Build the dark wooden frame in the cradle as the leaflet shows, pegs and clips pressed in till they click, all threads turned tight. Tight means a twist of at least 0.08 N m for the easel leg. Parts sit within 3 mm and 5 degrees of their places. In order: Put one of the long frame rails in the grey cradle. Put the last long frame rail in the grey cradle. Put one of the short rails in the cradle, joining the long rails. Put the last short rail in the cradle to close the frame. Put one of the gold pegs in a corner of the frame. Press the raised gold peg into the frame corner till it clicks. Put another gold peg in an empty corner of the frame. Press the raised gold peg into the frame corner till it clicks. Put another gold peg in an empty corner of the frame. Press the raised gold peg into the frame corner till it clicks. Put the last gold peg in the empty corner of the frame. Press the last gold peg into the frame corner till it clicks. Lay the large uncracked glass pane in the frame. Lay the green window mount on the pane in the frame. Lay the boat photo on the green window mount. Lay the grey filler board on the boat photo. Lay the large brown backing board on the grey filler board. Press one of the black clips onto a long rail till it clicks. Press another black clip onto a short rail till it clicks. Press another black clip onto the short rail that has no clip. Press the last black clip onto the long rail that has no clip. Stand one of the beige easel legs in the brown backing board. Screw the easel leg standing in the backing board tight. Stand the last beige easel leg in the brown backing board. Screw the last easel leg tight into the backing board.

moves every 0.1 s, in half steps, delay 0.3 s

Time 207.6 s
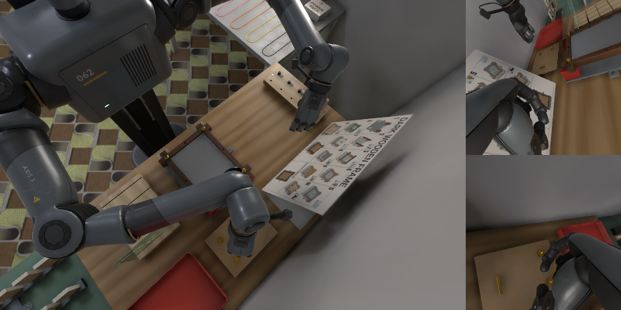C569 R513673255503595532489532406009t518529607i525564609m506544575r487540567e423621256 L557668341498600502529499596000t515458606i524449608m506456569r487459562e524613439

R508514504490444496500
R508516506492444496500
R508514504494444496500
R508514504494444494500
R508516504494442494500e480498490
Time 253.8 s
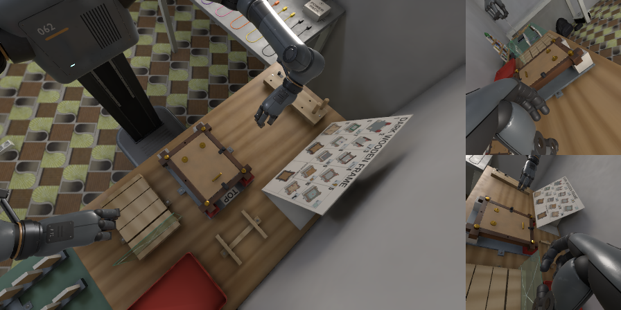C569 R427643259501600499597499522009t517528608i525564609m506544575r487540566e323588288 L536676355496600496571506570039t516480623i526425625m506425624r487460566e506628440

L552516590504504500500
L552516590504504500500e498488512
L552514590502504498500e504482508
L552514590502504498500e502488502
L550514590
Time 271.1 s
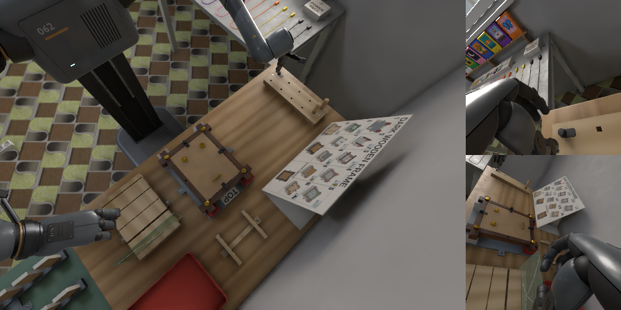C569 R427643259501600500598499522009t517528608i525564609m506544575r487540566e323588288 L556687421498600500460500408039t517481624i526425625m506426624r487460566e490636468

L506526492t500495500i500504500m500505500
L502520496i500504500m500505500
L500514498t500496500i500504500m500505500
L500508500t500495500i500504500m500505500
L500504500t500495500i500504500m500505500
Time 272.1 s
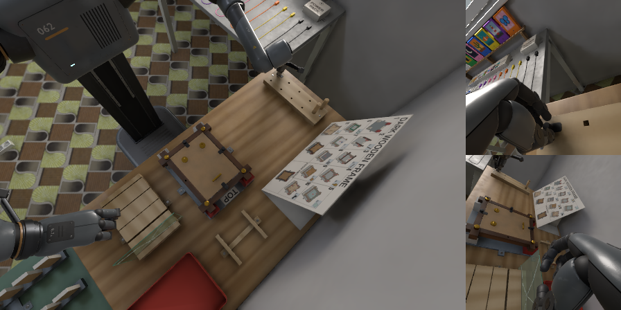C569 R427643259501600500598499522009t517528608i525564609m506544575r487540566e323588288 L557695419499600501462501407009t517465624i525438625m506441625r487460566e490640464

Lt501492497i500503498m500503498
Lt502485494i500506497m500505496r500500498
Lt502482494i499508498m500506496r500500497
L500496500
L500476500r500500497
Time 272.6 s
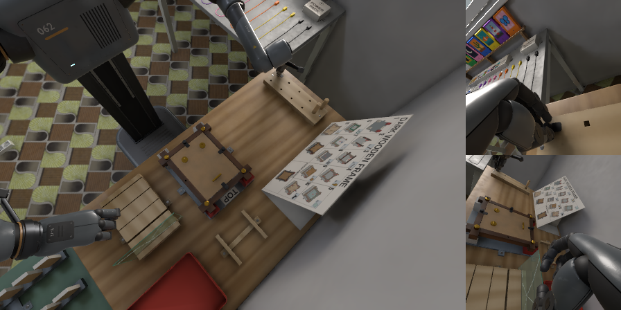C569 R427643259501600500598499522009t517528608i525564609m506544575r487540566e323588288 L557695419499600501462501408004t517463624i525441624m506444625r487460566e490640464

L500450498498502498500i499510497r500500497e506476512
L494424490498512498500i499511496e514440526
R498500500 L488414480498524500500r500500497e520408530
L478438464500540500500t502484494i499511496m500506497e516402528
L468470450500552500500r500499497e508428518
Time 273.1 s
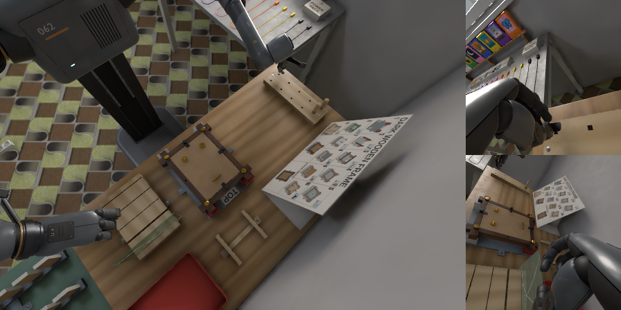C569 R427643259501600500598499522009t517528608i525564609m506544575r487540566e323588288 L557688419500600500460500408002t517461623i525440625m506445624r487460561e491637466

L466490446500558502500
L466494444500560502500
L468494444498560500500r500499499
L466494444498558500500
L466494446500558500500e494492508
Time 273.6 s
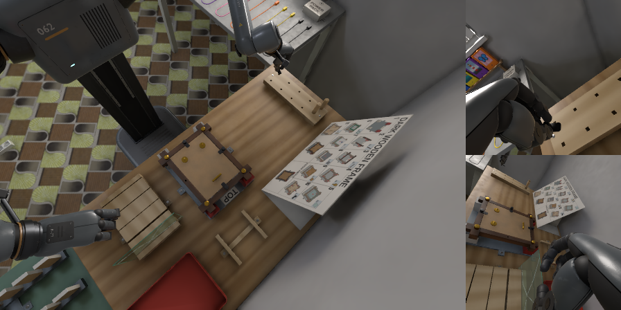C569 R427643259501600500598499522009t517528608i525564609m506544575r487540566e323588288 L549676407500600501425500434001t516461623i525440625m506445624r487459558e493617472

L466494444500560500500r500499499
L466494444498560500500
L466494444498558500500
L466494444500558500500
L466494444500558500500
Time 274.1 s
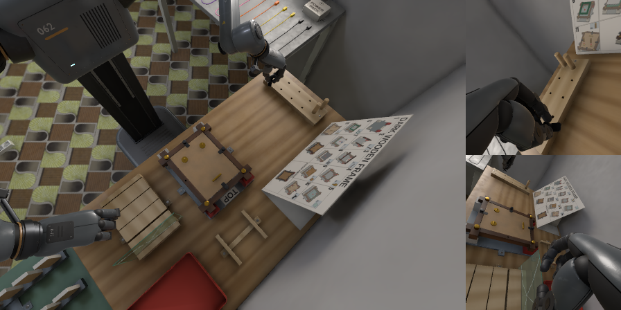C569 R427643259501600500598499522009t517528608i525564609m506544575r487540566e323588288 L540675391500600501401500485001t516461623i525440625m506445624r487458557e492613474

L466494444498558500500e504484496
L464494444498560502500
L464494444498560502500
L464494442498558500500
L464494442500558500500
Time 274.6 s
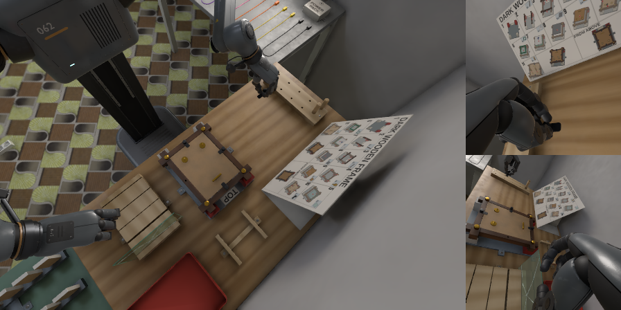C569 R427643259501600500598499522009t517528608i525564609m506544575r487540566e323588288 L530673376500600501408499540001t516461623i525440625m506445624r486457556e492610474

L466494442500560500500
L464494444500558502500
L462494444498558502500
L460494446498560500500
L456494448500560500500
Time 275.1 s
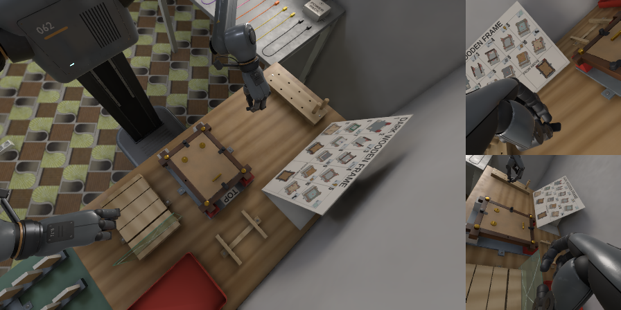C569 R427643259501600500598499522009t517528608i525564609m506544575r487540566e323588288 L520672360500600501444499583001t516461623i525440625m506445624r486457556e496610470

L452494450500560500500
L452494452500560500500
L452494452500560500500
L452494452500558500500
L452494450500558500500
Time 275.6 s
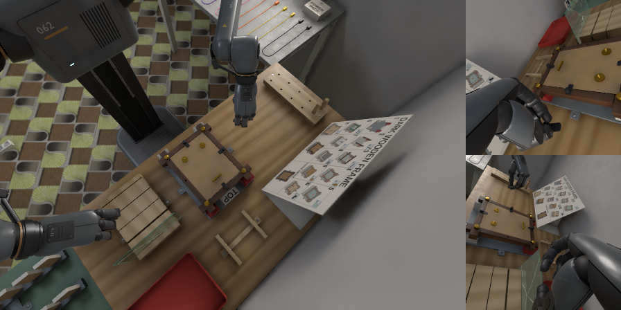C569 R427643259501600500598499522009t517528608i525564609m506544575r487540566e323588288 L509671346499600501497499600001t516461623i525440625m506445624r486457556e502615460

L452494450500560500500t503484494i499512496m500505498
L452494452500560500500
L452494452500560500500
L454494450500558500500
L456494448500560500500
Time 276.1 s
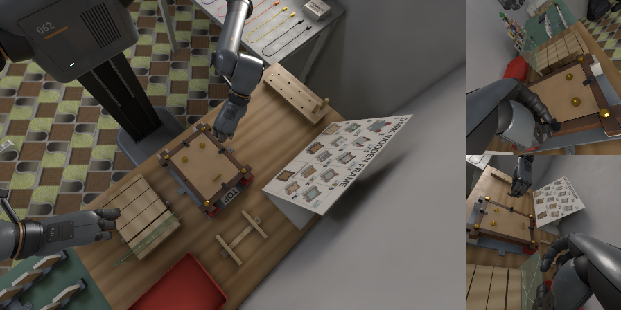C569 R427643259501600500598499522009t517528608i525564609m506544575r487540566e323588288 L496669333499600501551500586002t516461623i525440625m506445624r486457556e507623442

L458494448500560500500
L460494448500558498500
L460494448500558498500
L460494448500558500500
L460494446500558500500e466474394
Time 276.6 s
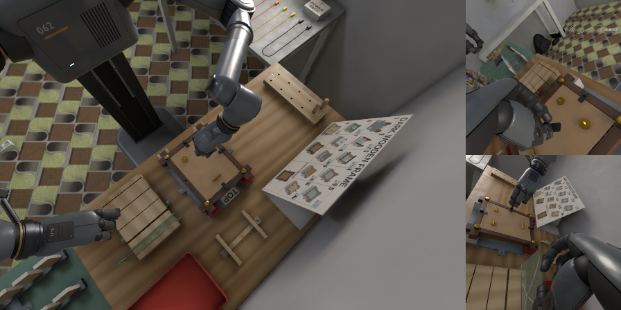C569 R427643259501600500598500522009t517528608i525564609m506544575r487540566e323588288 L484668319499600501589500545002t516461623i525440625m506445624r486457556e507627416

L460494448500558498500e458468394
L460494448500560498500e444468398
L462504450500556500500
L470528460500544500500
L482550474500530498500
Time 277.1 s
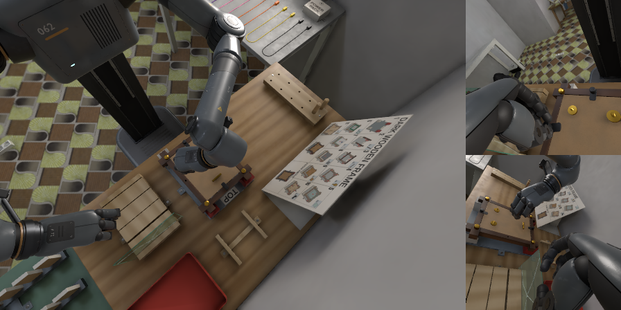C569 R427643259501600500598500522009t517528608i525564609m506544575r487540566e323588288 L473666304500600501599500490001t516461623i525440625m506445624r486457556e499623387

L494554488498514498500
L500542498498504500500
L502524502
hold
hold
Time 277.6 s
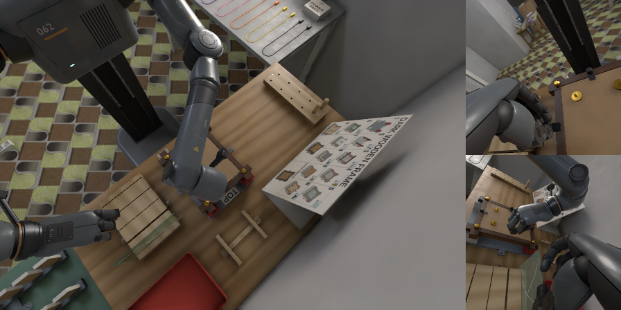C569 R426643259501600500598499522009t517528608i525564609m506544575r487540566e323588288 L467676296500600501592501461001t516461623i525440625m506445624r486457556e484621369

hold
L500502500502498502500
L500506502504494510500
L500508502506494516500
L500510502508494516500
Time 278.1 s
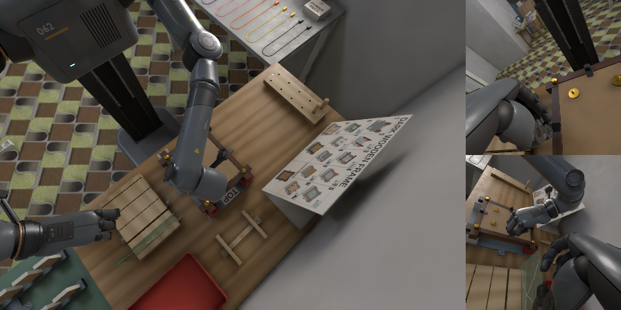C569 R427643259501600500597499522009t517528608i525564609m506544575r487540566e323588288 L467678296500600501592501461001t516461623i525440625m506445624r486457556e483622368

L498510502506494512500
L498512502506494510500
L500512502506494510500
L500510502502496508500t503485494i499513495
L500510502
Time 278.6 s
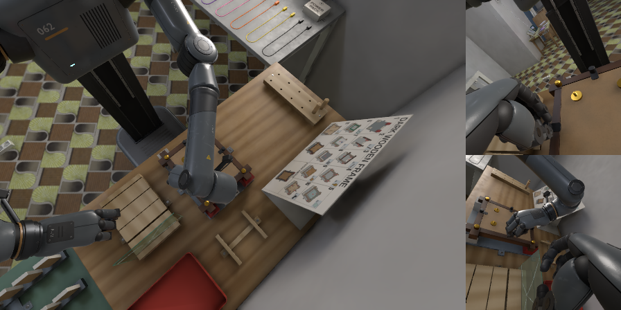C569 R427643259501600500598499522009t517528608i525564609m506544575r487540566e323588288 L467680296487599506593514466001t516461623i525440625m506445624r486457556e480623366

L500514502
L500518500
L500500500
Lm500503499
hold
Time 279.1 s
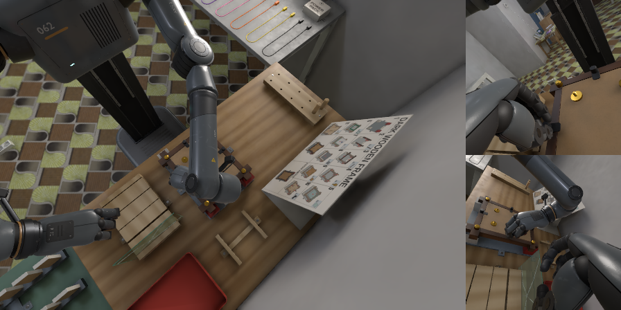C569 R427643260501600500598499522009t517528608i525564609m506544575r487540566e323588288 L467682297482598507593519469001t517461623i525441625m506446623r486457556e477623365

hold
hold
hold
hold
L502502498
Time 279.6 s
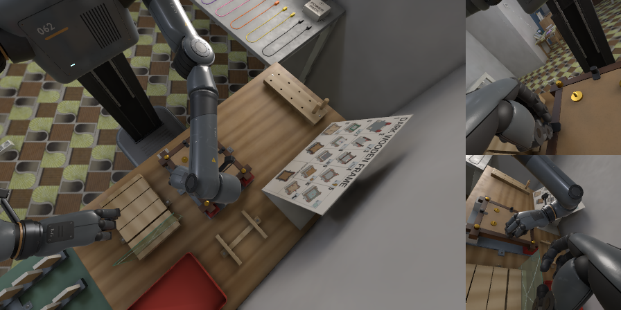C569 R427643259501600500598499522009t517528608i525564609m506544575r487540566e323588288 L467682297482598507593519469001t517461623i525441625m506445624r486457556e477623365

L504502500
L502502502
L502502504
L500502504
L496502502
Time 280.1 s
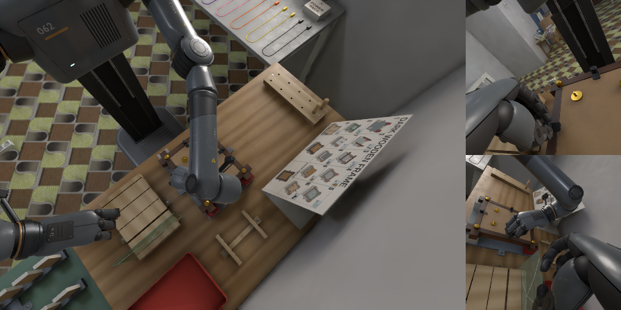C569 R427643259501600500598499522009t517528608i525564609m506544575r487540566e323588288 L467682297482598507593519469001t517461623i525441625m506445624r486457556e477623364

L494502500
L496502498
L498502496
L502502494
L506502496
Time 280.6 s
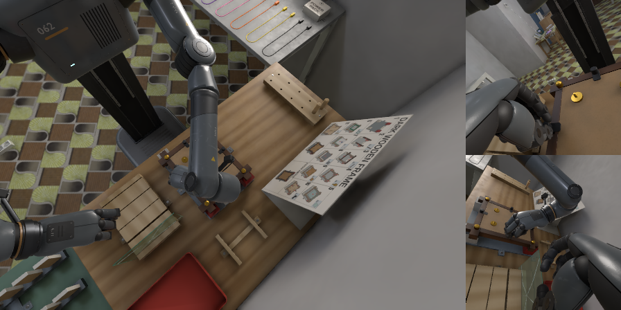C569 R427643259501600500598499522009t517528608i525564609m506544575r487540566e323588288 L466682297482598507593519469001t517461623i525441625m506445624r486457556e478623365

L506502500
L506504504
L502504506
L498504502
L498508500
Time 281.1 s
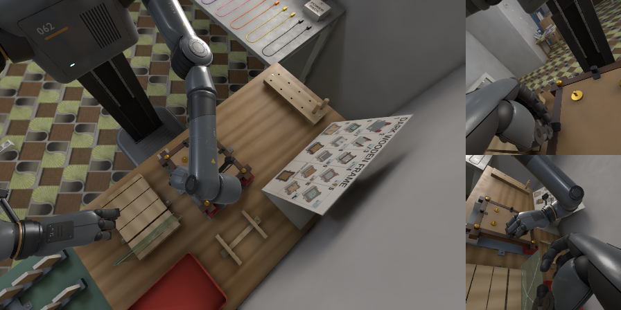C569 R427643259501600500598499522009t517528608i525564609m506544575r487540566e323588288 L467682296482598508593519469001t517461623i525441625m506445624r486457556e476622364

L498512500
L500516500
L500500500
hold
hold
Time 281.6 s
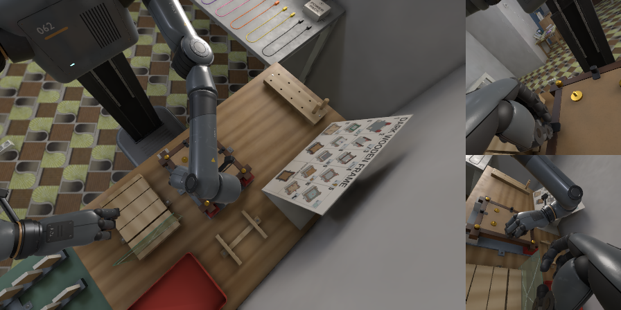C569 R426643259501600500598499522009t517528608i525564609m506544575r487540566e323588288 L466682297482598507593519469001t517461623i525441625m506446623r486457556e477623365

hold
hold
hold
L502502500
L504502500
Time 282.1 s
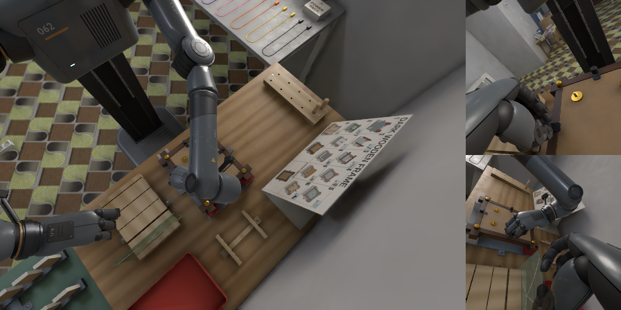C569 R427643259501600500598499522009t517528608i525564609m506544575r487540566e323588288 L466682297482598507593519469001t517461623i525441625m506445624r486457556e477623365

L506502500
hold
L504504500
hold
hold
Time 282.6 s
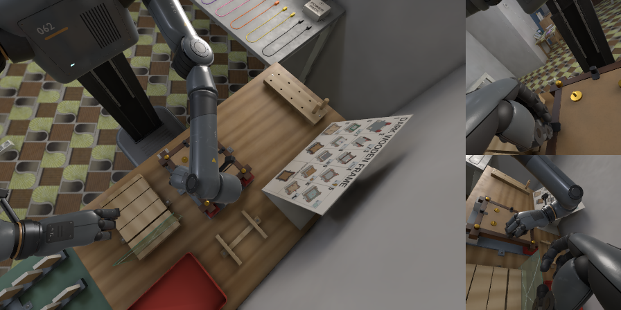C569 R427643259501600500598499522009t517528608i525564609m506544575r487540566e323588288 L467682297482598507593519469001t517461623i525441625m506445624r486457556e477623365

hold
Lt503486495i499513495
L502504500
hold
L504502500
hold
L504500500
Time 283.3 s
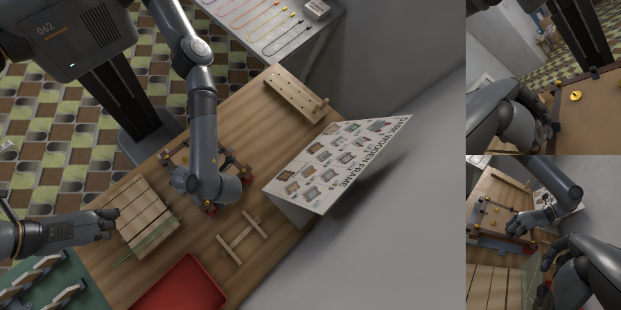C569 R426643259501600500598499522009t517528608i525564609m506544575r487540566e323588288 L467682297482598507593519469002t517461623i525441625m506445624r486457556e477623364

L502498498
L498498498
L496500498
L496504500
L498506500
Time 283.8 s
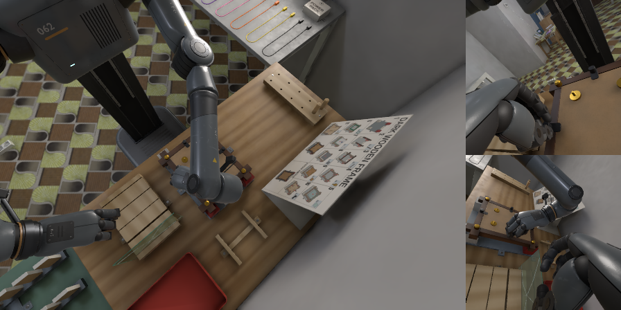C569 R427643259501600500598499522009t517528608i525564609m506544575r487540566e323588288 L468682297482598508593519469002t517461623i525441624m506445624r486457556e477623364

hold
L498504500
L498504500
L498504502502500498500
L498504500
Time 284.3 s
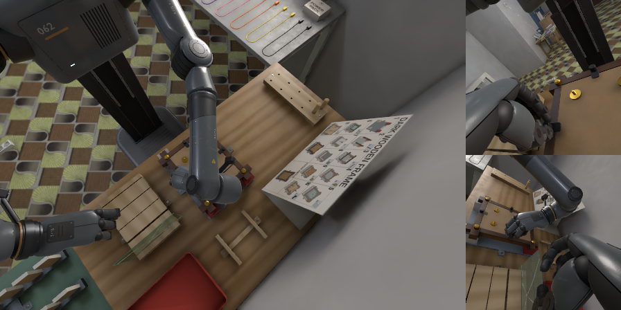C569 R427643259501600500597499522009t517528608i525564609m506544575r487540566e323588288 L467683296482598508593519469002t517461623i525441624m506445624r486457556e476623364

L498506500500500498500
L498506500500500498500
L500504502500500496500
L500506502
L500508500500500498500
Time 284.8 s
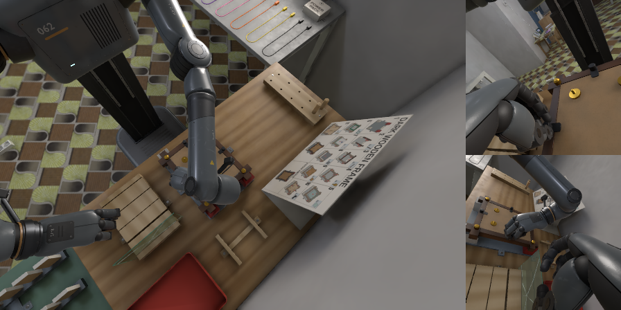C569 R427643259501600500597499522009t517528608i525564609m506544575r487540566e323588288 L467684297484598508593518469002t517461623i525441624m506445624r486457556e476623364

L498508500500500496500
hold
L500506500500500498500
L500506500500500498500
L500500500500500500500
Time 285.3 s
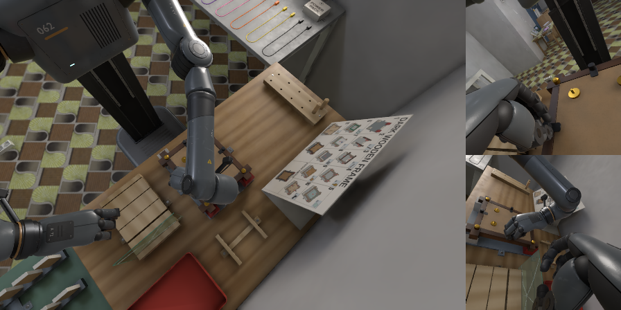C569 R427643259501600500598499522009t517528608i525564609m506544575r487540566e323588288 L467684297487599508594515469001t517461623i525441624m506446624r486457556e477624365

hold
hold
L500502500
hold
L500502500498498502500
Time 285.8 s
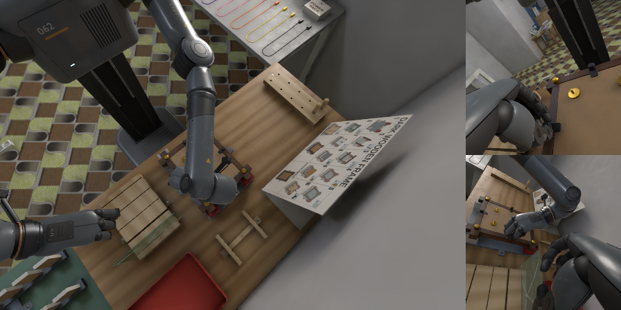C569 R427643259501600500598499522009t517528608i525564609m506544575r487540566e323588288 L467684297488599508594514468002t517461623i525441624m506445624r486457556e477624365

L502504500496496504500
L502504502494496504500
L502504502e516502512
hold
hold
